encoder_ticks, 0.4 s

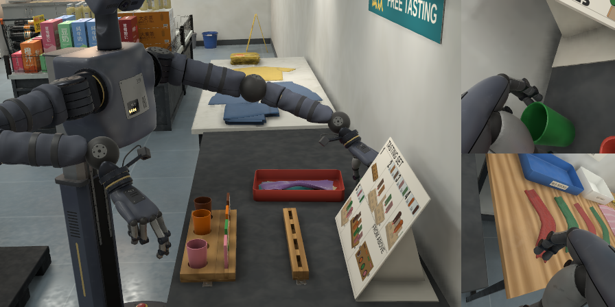R joints 98 100 -107 125 55 -57 51, 422 -458 194, 0 -1 -100, 96 -28 0, 73, tips 15 2 125, 24 91 125, 6 91 125, -9 40 66, -21 39 60. L joints 72 27 -92 29 116 -32 -45, 764 320 61, 15 6 -99, -88 47 -10, 73, tips 15 -3 125, 24 -90 126, 6 -91 126, -10 -40 66, -22 -39 60. Torso joints 739. Base. Camera 1020 -1343 785, -38 86 -35, 92 39 -4
3161,3189,832,3465,2676,1396,2631,73,15,2,125,24,91,125,6,91,125,-9,40,66,-21,39,60,2868,2359,997,2375,3373,1688,1531,73,15,-3,125,24,-90,126,6,-91,126,-10,-40,66,-22,-39,60,739,0,0,2048

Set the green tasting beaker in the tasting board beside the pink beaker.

3160,3189,832,3466,2675,1396,2631,74,15,2,125,24,91,125,6,91,125,-10,40,66,-21,39,60,2868,2358,997,2373,3373,1688,1530,64,15,-7,125,24,-86,126,6,-86,126,-10,-40,66,-21,-39,60,739,0,0,2048
